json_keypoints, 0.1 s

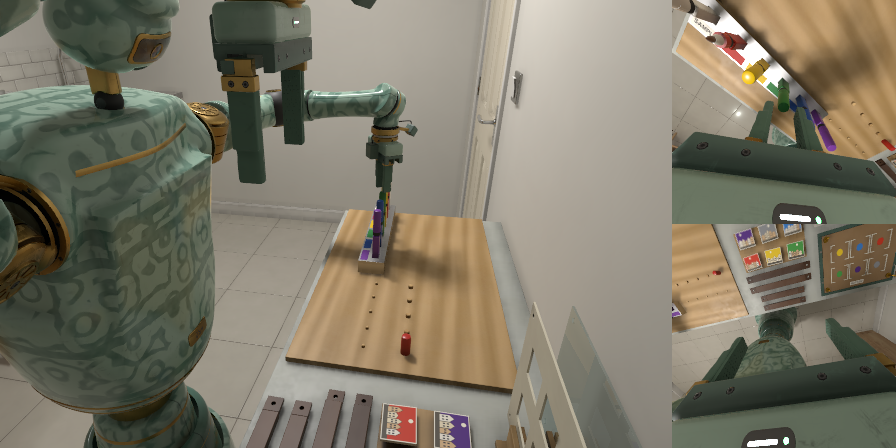R 377 -164 478, 0 0 -100, 0 -100 0, 110. L 418 524 190, 0 0 -100, 51 -86 0, 30. Base. Camera 512 -542 590, -18 88 -43, 98 20 -1
{"right": {"points": [377.8, -163.7, 597.9, 377.4, -98.7, 477.9, 377.3, -228.7, 477.9]}, "left": {"points": [417.5, 524.0, 309.9, 430.7, 502.5, 189.9, 405.2, 545.5, 189.8]}, "base": [0.0, 0.0, 0.000]}

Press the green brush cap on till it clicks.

{"right": {"points": [377.9, -163.6, 597.6, 377.5, -98.6, 477.6, 377.4, -228.6, 477.6]}, "left": {"points": [417.9, 524.3, 308.8, 431.2, 502.7, 188.8, 405.8, 545.7, 188.7]}, "base": [0.1, -0.1, 0.000]}
